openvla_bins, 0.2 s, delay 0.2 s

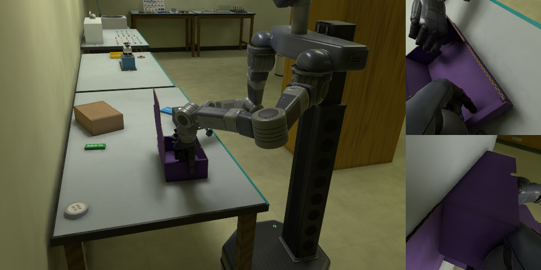R -135 32 1445, -90 44 -2, 22 40 -89, 0, tips 18 37 107, 19 50 108, 7 45 63, -10 43 56, -22 42 51. L -45 124 1261, 5 99 14, 21 13 -97, 18, tips 16 -24 124, 16 -69 125, 6 -44 67, -10 -42 60, -22 -39 55. Base. Camera 677, 2 -91 -41

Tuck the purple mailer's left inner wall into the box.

128 128 128 128 128 128 0 128 128 128 128 128 128 128 128 128 128 128 128 128 128 128 127 103 126 147 114 127 46 128 128 128 128 128 128 128 128 129 128 128 128 128 128 129 128 128 128
